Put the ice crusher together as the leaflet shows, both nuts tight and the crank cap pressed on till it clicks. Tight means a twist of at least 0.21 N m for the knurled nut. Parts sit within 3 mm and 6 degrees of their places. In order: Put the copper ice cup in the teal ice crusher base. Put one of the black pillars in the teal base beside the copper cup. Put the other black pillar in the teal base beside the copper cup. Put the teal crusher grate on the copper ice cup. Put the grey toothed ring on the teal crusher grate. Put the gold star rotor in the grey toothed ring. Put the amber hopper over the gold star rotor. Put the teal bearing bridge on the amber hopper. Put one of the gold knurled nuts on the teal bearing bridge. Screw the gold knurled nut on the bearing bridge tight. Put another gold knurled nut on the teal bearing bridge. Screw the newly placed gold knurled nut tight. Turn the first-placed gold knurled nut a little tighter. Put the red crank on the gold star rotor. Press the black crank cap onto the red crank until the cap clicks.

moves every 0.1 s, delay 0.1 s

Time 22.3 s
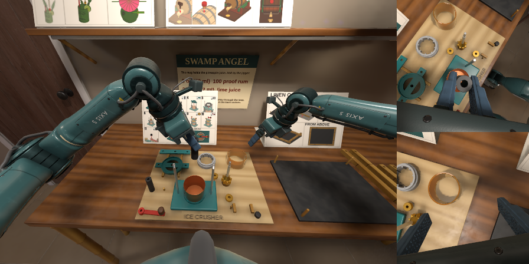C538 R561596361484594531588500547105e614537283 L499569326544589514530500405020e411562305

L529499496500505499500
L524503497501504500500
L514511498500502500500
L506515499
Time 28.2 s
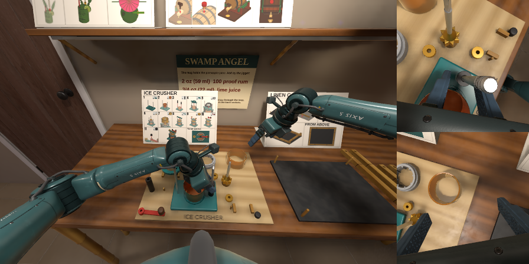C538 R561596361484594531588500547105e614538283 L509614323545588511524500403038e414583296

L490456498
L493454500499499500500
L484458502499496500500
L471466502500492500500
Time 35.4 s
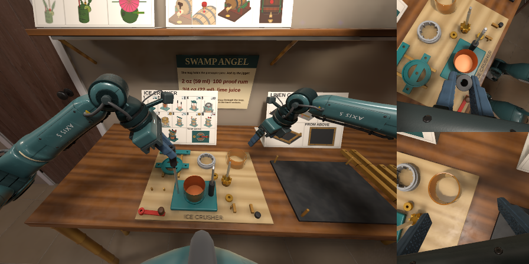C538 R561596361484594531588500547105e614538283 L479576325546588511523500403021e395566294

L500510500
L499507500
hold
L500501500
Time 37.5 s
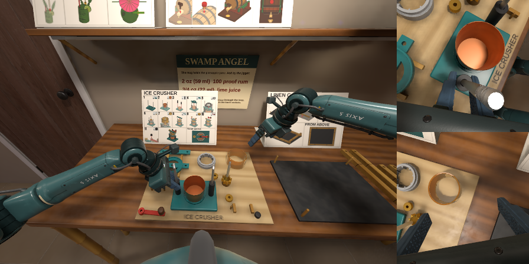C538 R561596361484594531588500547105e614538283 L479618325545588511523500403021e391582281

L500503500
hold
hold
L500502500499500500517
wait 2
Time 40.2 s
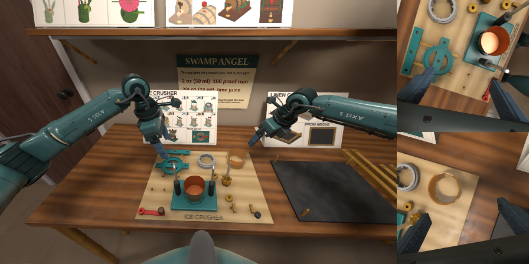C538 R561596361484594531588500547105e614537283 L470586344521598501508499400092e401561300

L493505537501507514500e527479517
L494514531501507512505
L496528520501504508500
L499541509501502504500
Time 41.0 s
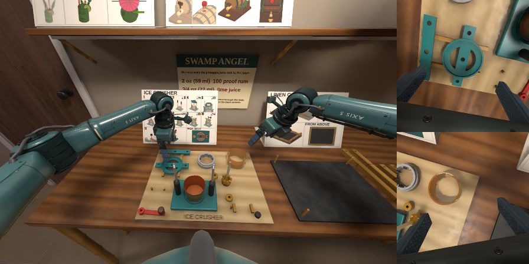C538 R561596361484594531588500547105e614537283 L467610359500600499497499400110e414559307

L500538500
L500526500
L500513500
hold
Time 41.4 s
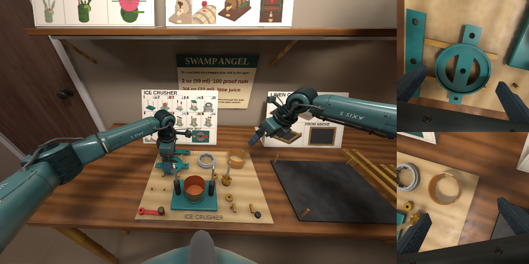C538 R561596361484594531588500547105e614537283 L467624359500600500497500400110e415566306

hold
hold
L500509500
L500518500
L500521500
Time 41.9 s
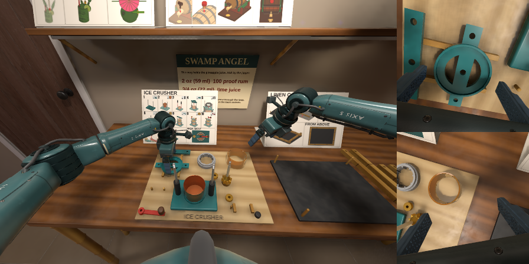C538 R561596361484594531588500547105e614537283 L467626359500600500497500400110e415567305

L501517500
L501510499
L500503500
hold
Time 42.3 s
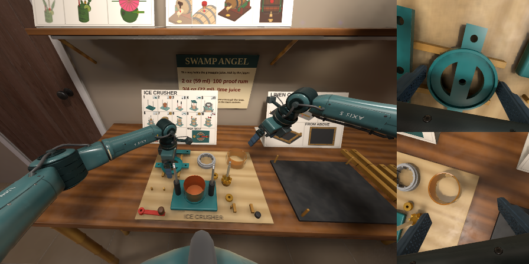C538 R561596361484594531588500547105e614537283 L468633359500600500497500400110e417570305

L499500500500500500460
L500500500500500500460
L500500500500500500460
L500500500500500500460
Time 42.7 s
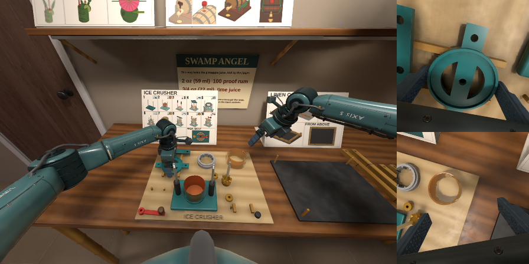C538 R561596361484594531588500547105e614537283 L467633359500600500497500400100e416570305

L500500500500500500490
L500500500500500500490
L500500500500500500490
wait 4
L500488500
L500475500
L500460501
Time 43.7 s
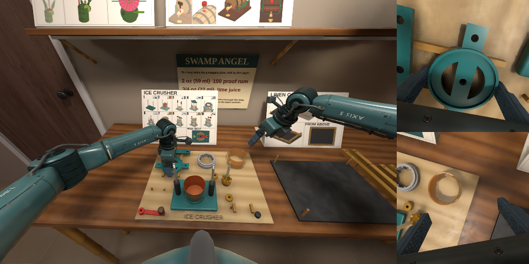C538 R561596361484594531588500547105e614537283 L467631359500600500497500400099e416569305

L500452500
L500446501
L501446500
L502447498
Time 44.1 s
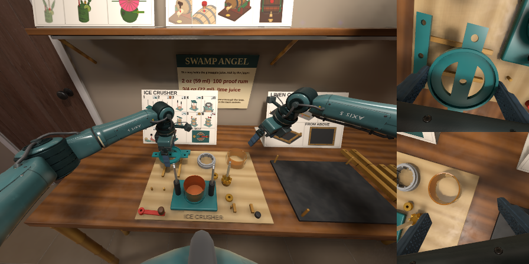C538 R561596361484594531588500547105e614537283 L467612359500600500497500400099e414561306

L505449493
L512453485
L519460476e500471503
L525473468e500472502
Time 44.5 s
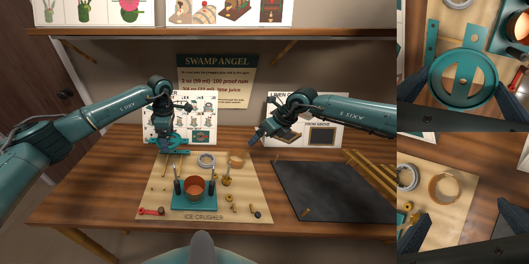C538 R561596361484594531588500547105e615537283 L470591356500600500497500400099e414552308

L528482463e502477502
L528490464e506483502
L525493469e506489502
L520495474
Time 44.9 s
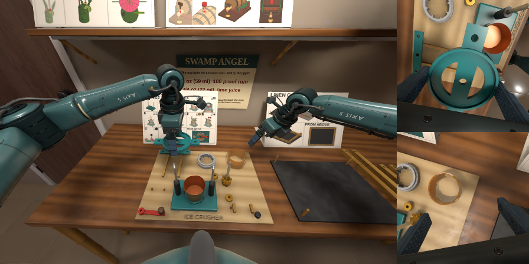C538 R561596361484594531588500547105e614538283 L481583341500600500497500400099e415542309

L517497478
L515498480
L515498480
L515500480
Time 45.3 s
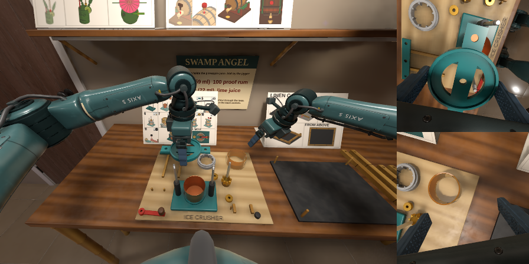C538 R561597361484594531588500547105e614538283 L488582331500600500497500400099e418541310

L514504482
L510510488
L505514495
L501510499
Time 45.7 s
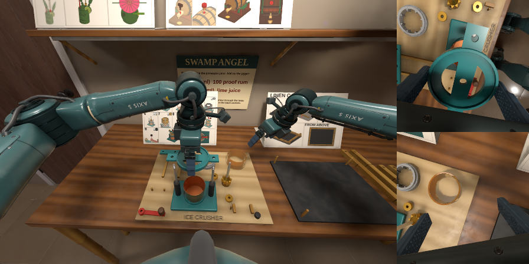C538 R561597361484594531588500547105e614538283 L494583324500600500497500400099e422542311

L500504500
hold
hold
L499504500
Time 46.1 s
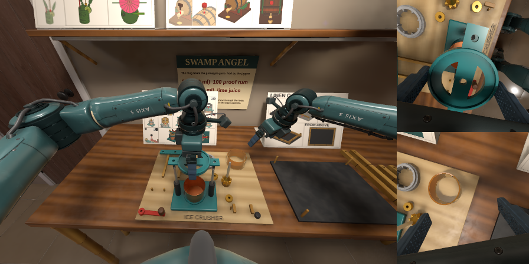C538 R561597361484594531588500547105e614538283 L494586324500600500497500400099e422543311

L499508501
L500508500
L500505500
L500504500
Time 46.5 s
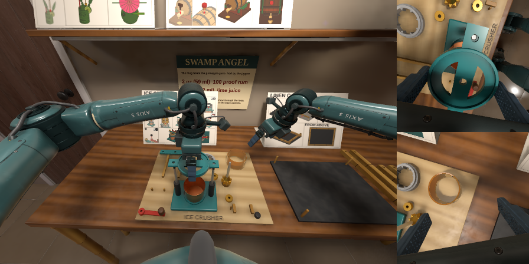C538 R561597361484594531588500547105e614538283 L494589324500600500497500400099e421545311

L500505500
L500508500
L500511500
L500510500
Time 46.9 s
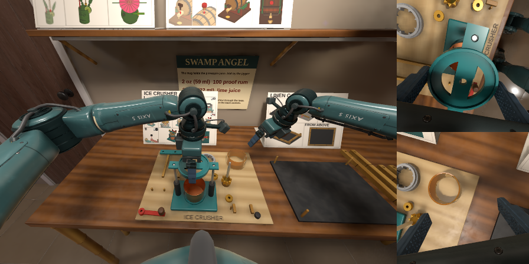C538 R561597361484594531588500547105e614538283 L494591324500600500497500400099e421546311

L500507500
L500503500
hold
hold
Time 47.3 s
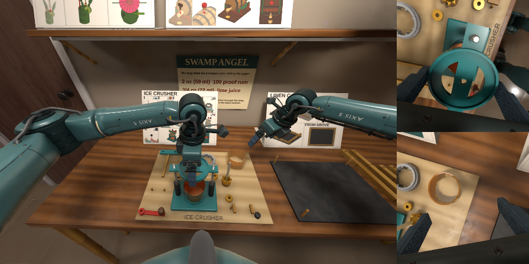C538 R561597361484594531588500547105e614538283 L494595324500600500497500400099e421548311

L500505500
L500511500
L500519500
L500525500
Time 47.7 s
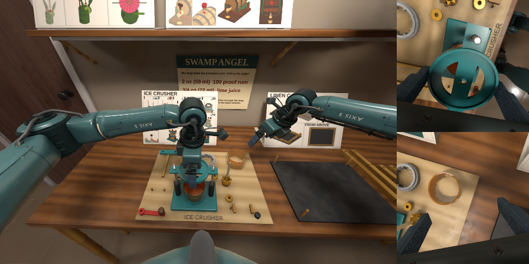C538 R561597361484594531588500547105e614538283 L494598324500600500497500400099e421549311

L500529500
L500528500
L500521500
L500514500
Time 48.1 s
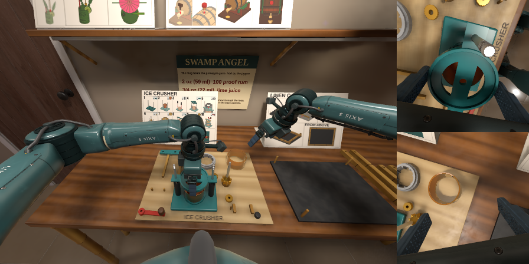C538 R561597361484594531588500547105e614538283 L494610324499600500497500400099e421555310

L500509500
L500506499
L500503500
L500502500
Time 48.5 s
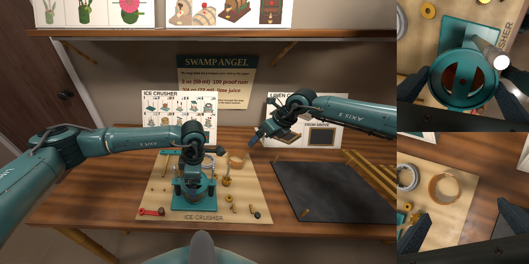C538 R561597361484594531588500547105e614538283 L494613324500600500497500400099e421557310

L500501500
hold
hold
L500501500500500500511
hold
